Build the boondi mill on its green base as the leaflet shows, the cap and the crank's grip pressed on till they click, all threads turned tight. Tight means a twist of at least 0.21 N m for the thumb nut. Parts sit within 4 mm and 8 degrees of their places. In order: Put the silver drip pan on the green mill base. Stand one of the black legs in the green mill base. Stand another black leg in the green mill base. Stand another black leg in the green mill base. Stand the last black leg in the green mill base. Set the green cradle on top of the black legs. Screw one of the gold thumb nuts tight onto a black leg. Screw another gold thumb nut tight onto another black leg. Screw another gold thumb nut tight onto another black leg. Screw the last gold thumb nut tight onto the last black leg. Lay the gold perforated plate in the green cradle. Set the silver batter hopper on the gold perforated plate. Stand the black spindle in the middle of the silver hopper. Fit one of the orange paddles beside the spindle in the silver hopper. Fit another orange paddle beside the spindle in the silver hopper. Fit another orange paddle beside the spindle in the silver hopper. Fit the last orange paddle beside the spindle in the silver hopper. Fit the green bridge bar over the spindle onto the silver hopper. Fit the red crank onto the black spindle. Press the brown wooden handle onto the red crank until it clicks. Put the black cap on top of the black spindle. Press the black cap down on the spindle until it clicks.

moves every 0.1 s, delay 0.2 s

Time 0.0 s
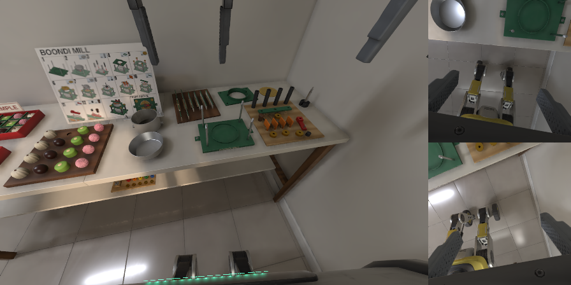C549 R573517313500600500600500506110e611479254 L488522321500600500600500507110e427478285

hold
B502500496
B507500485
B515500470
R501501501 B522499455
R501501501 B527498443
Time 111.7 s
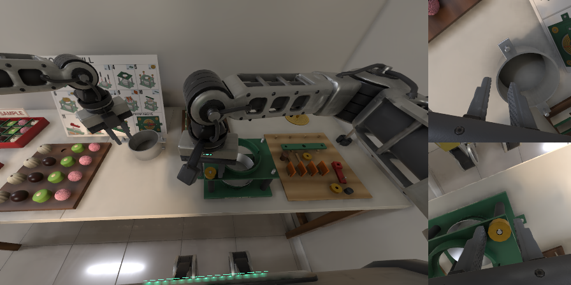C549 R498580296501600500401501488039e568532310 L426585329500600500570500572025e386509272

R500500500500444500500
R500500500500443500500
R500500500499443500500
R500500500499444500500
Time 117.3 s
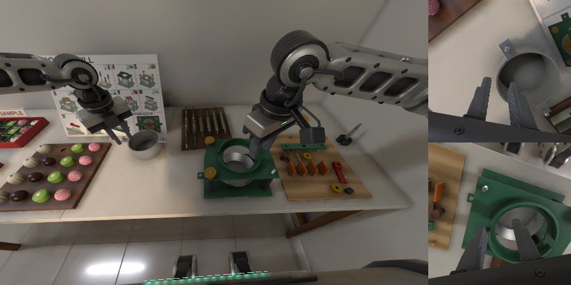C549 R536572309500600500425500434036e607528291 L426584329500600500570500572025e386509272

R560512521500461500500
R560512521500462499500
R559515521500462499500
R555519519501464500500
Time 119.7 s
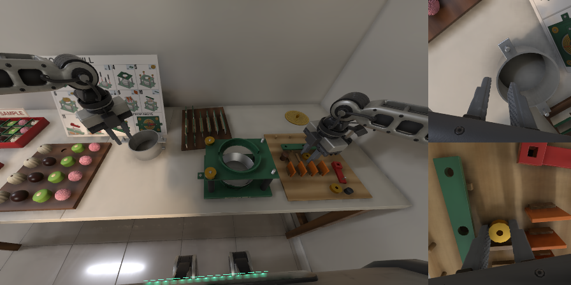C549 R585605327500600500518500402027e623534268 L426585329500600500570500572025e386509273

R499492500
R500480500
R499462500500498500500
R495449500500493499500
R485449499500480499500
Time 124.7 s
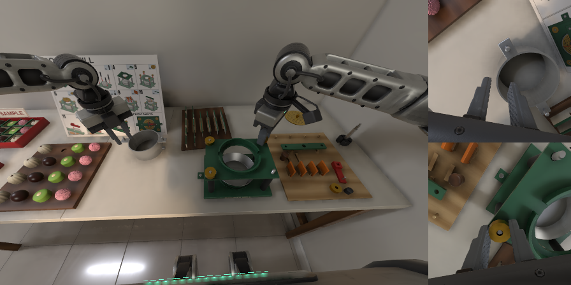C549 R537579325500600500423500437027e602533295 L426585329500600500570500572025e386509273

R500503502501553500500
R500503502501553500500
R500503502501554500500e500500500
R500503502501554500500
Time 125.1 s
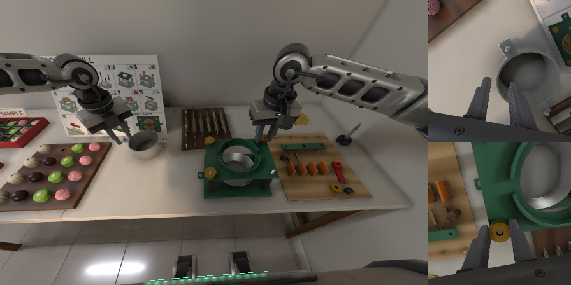C549 R537579325500600500400500509027e602534295 L426585329500600500570500572025e386509273

R500503502500553500500
R500503502500553500500
R501503502501553499500
R501503502500551499500
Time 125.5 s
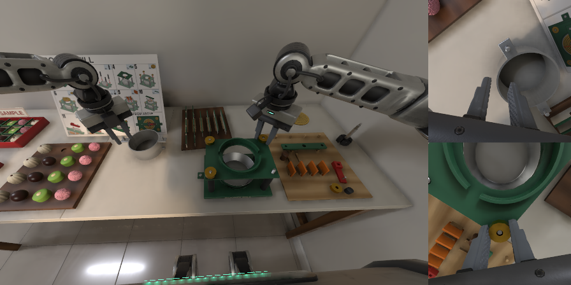C549 R537579325500600500435500576027e602534295 L426584329500600500570500572025e386509273

R501503502500540500500
R501503501500526500500
R501503501500513499500
hold
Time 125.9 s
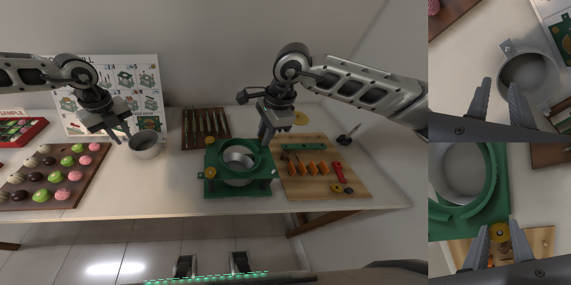C549 R537579325500600500494500600027e602535295 L426584329500600500570500572025e386509273

hold
R501503501500477500512
R501502501500454500500e500497500
R501502501500445500500
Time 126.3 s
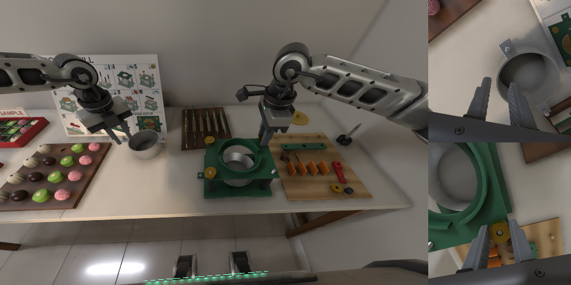C549 R537579325500600500497500600027e602535295 L426584329500600500570500572025e386509273

R500499500500444500500
R500500500500444500500
R500500500500444500500
R500500500500443500500
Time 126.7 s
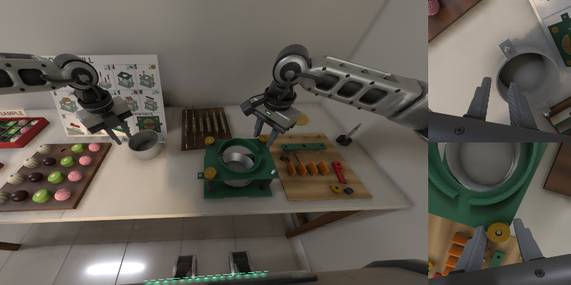C549 R537579325500600500425500567039e602535295 L426585329500600500570500572025e386509273

R500500500500443500500e501496500
R500500500500444500500
R500500500500444500500
R500500500500443500500
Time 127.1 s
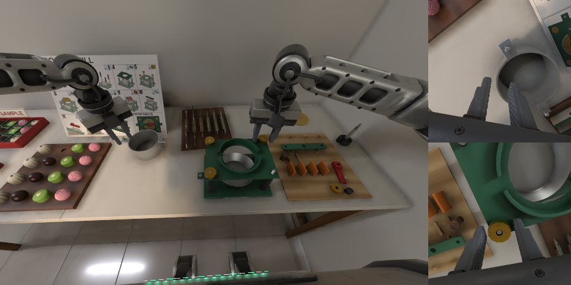C549 R537579325500600500401500489039e602533295 L426585329500600500570500572025e386509272

R500500500500443500500
R500500500500444500500
R500500500500444500500
R500500500499444500500
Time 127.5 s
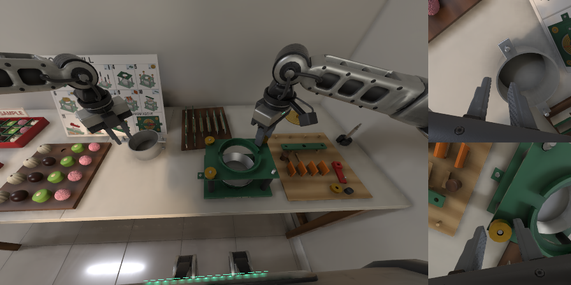C549 R537579325501600500442500419039e602533295 L426584329500600500570500572025e386509272

R500500500499444500500e501495500
R500500500500444500500
R500500500500444500500
R500500500500443500500
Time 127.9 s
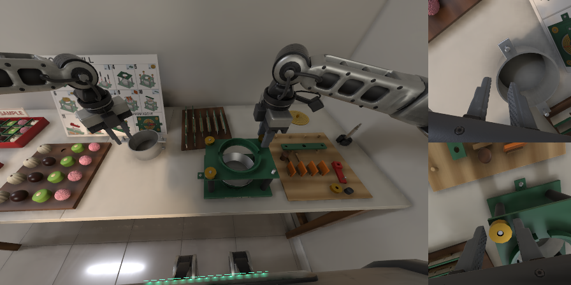C549 R537579325500600500521500402039e602532295 L426584329500600500570500572025e386509272

R500500500499443500500
R500500500499444500500
R500500500500444500500
R500500500500444500500
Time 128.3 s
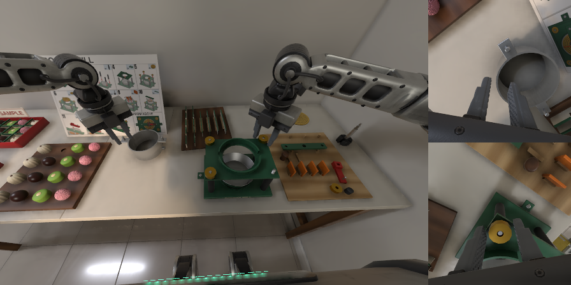C549 R537579325500600500587499451039e602532295 L426584329500600500570500572025e386509272

R500500500500446500500
R500500500500459500500
R500500500500478500478
R500500500500511500500e500498500
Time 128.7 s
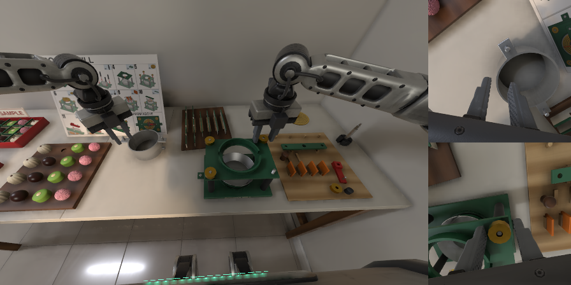C549 R537579325500600500596500527039e602532295 L426584329500600500570500572025e386509272

R500500500500540500500
R500500500500554500500
R500500500500556500500
R500500500500557500500
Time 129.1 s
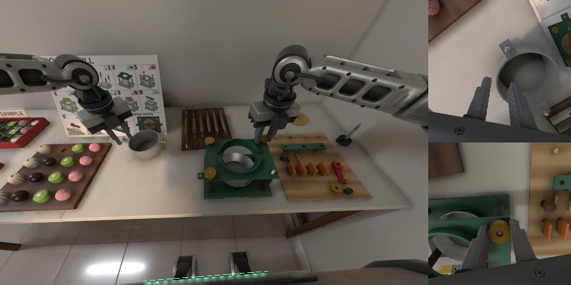C549 R537580325500600500600500501029e602532295 L426585329500600500570500572025e386509273

R500500500500557500500e499498501
R500500500500556500500
R500500501500556500500
R499500501501557500500
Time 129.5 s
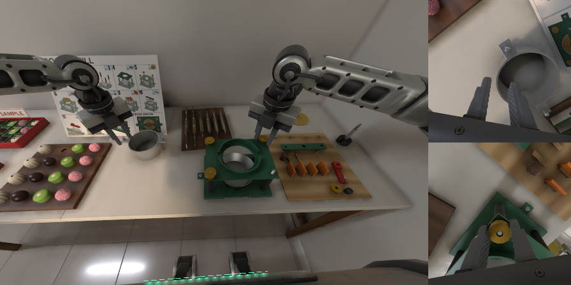C549 R537579325500600500567500426029e602531295 L426584329500600500570500572025e386509272

R499500501501557500500
R499500501500556500500
R499500501501556500500
R499500501501556500500
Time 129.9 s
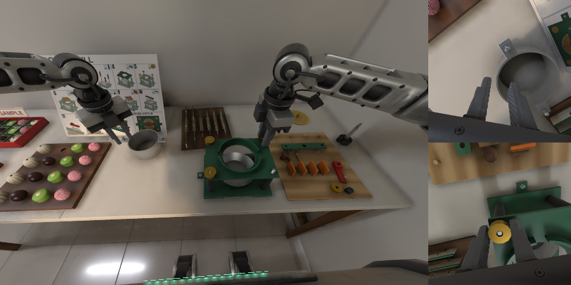C549 R537579325500600500490500401029e602532295 L426584329500600500570500572025e385509272

R499500501501557500500
R499500502501557500500e500499500
R499500502501556500500
R500500502501556500500
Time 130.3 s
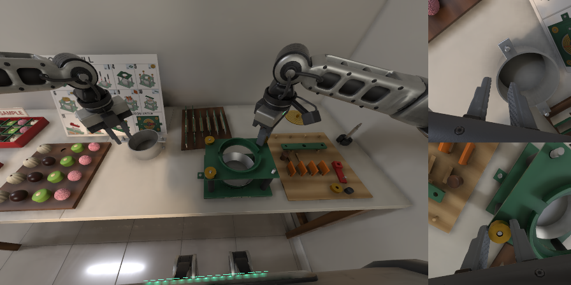C549 R537579325500600499419500441029e602533295 L426584329500600500570500572025e386509272

R500500502501557499500
R500500502501557499500
R500500502501557500500
R500499502501557500500e500500500
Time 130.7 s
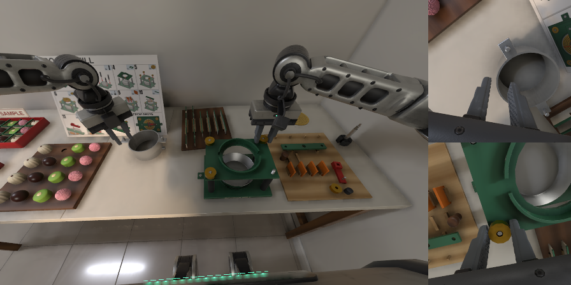C549 R537580325500600499402500520029e602534295 L426585329500600500570500572025e386509273

R500499502501556499500
R500499502501556499500
R500499502501554500500
R501499501500541500500
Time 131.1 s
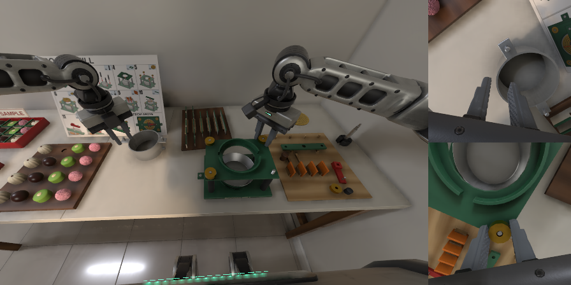C549 R537580325500600500449500586029e602535295 L426585329500600500570500572025e386509273

R501499501500522500510
R501499501500490500500
R500499501500460500500e502494500
R500500500500446500500
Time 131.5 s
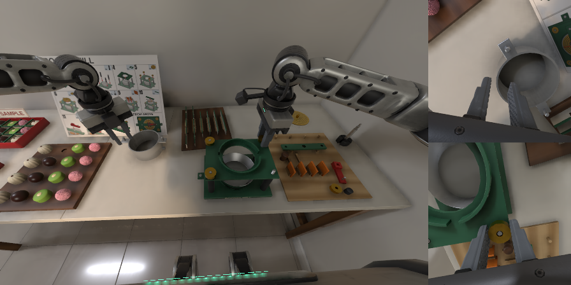C549 R537580325500600500494500600039e602536295 L426585329500600500570500572025e386509273

R500500500500444500500
R500500500500444500500
R500500500500443500500
R500500500500443500500
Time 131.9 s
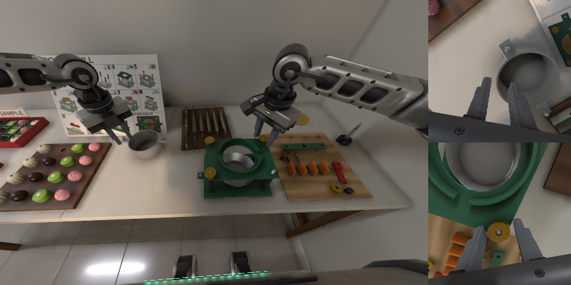C549 R537579325500600500426500567039e602534295 L426584329500600500570500572025e386509272

R500500500500444500500
R500500500500444500500
R500500500500444500500
R500500500500444500500
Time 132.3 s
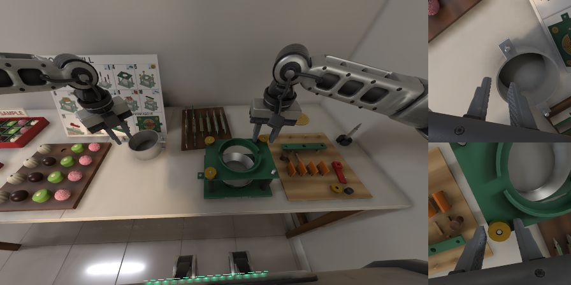C549 R537579325500600500401500489039e602534295 L426584329500600500570500572025e386509272

R500500500500443500500
R500500500499443500500e499496501
R500500500499444500500
R500500500500444500500
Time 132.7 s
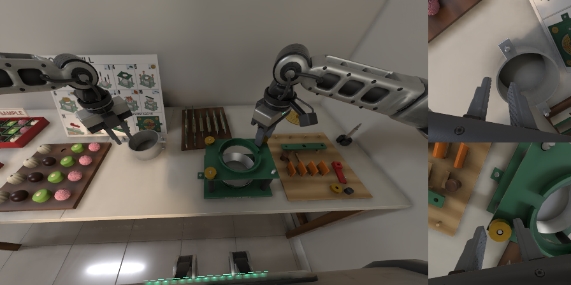C549 R537579325500600500442500419039e602533295 L426585329500600500570500572025e386509272

R500501500500444500500
R500500500500444500500
R500500500500443500500
R500500500500443500500
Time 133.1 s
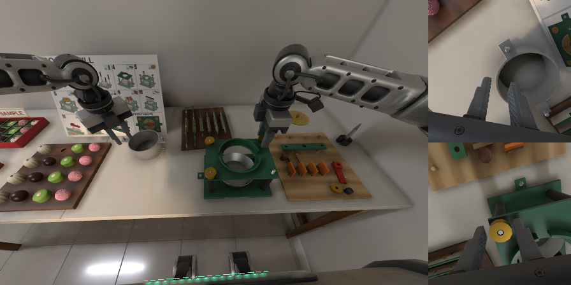C549 R537580325500600500521500402039e602533295 L426585329500600500570500572025e386509273

R500500500500444500500
R500500500500444500500e501494500
R500500500500444500500
R500500500500444500500
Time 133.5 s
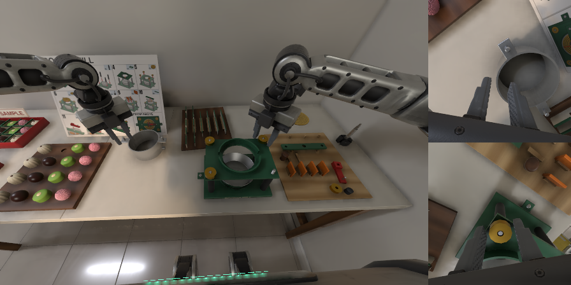C549 R537580325500600500587500450039e602532295 L426585329500600500570500572025e386509272

R500500500499446499500
R500500500500459499500
R500500500500474500500
R500500500500488500500
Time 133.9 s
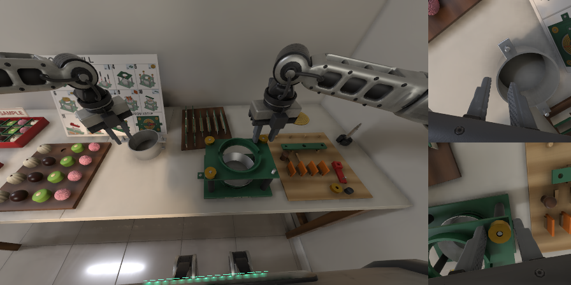C549 R537579325501600500596499527039e602531295 L426584329500600500570500572025e386509272

R500500500500496500500
hold
hold
R500500500500524500478
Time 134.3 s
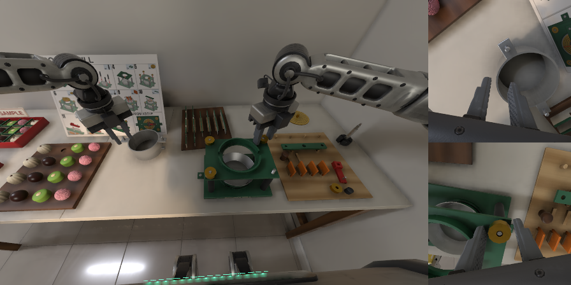C549 R537579325501600500590499543039e602531295 L426584329500600500570500572025e386509272

R500500500500547500500
R500500500500556500500
R500500500500556500500
R500500500500556500500
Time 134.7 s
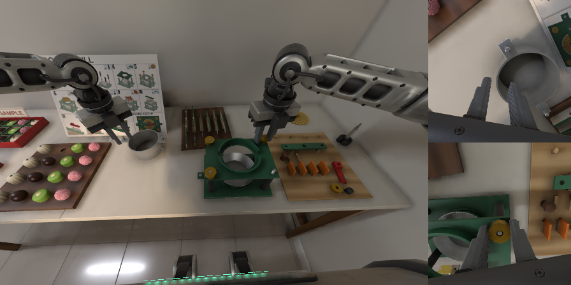C549 R537579325501600500600499500028e602532295 L426584329500600500570500572025e386509272

R500500500501557500500
R500500500501557500500e500498500
R499500501500556500500
R499500501500556500500
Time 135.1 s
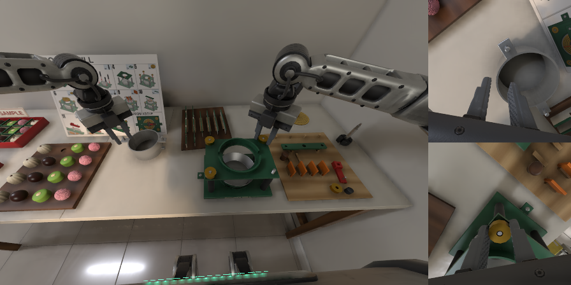C549 R537579325501600500567499426028e602532295 L426584329500600500570500572025e386509272

R499500501501556500500
R499500501501557500500
R499500501501557500500
R499500501501556500500
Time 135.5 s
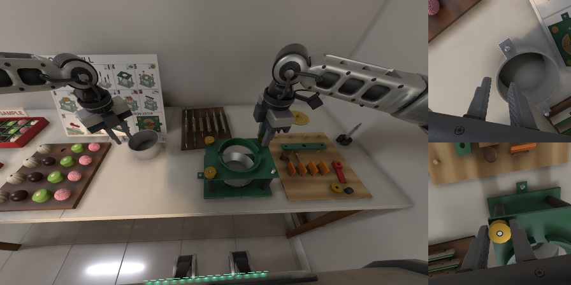C549 R537579325501600499490499400028e602532295 L426584329500600500570500572025e386509272

R499500501501556500500
R499499502501557500500e500499500
R499499502501557500500
R500499502501557500500
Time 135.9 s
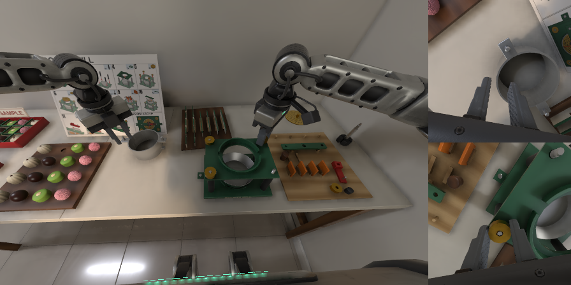C549 R537579325500600499420500441028e602533295 L426584329500600500570500572025e386509272

R500499502501556500500
R500499502501556499500
R500499502501557499500
R500499502501557499500e501499500
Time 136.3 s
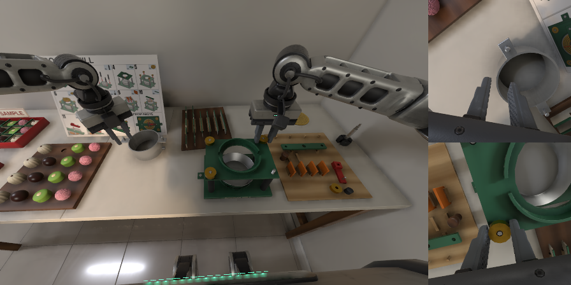C549 R537580325500600499402500520028e602534295 L426585329500600500570500572025e386509273

R500499502501557499500
R500499502501556500500
R500499502501554500500
R501499501501541500500
